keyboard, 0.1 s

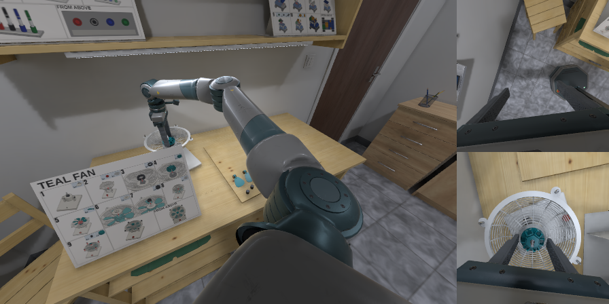R -320 471 662, 0 100 1, 18 1 -98, 74. L -567 220 -341, 0 100 0, 56 0 83, 128. Base. Head -56 40. Camera 606, 0 64 76, 100 0 0

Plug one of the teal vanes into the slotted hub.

R> r8
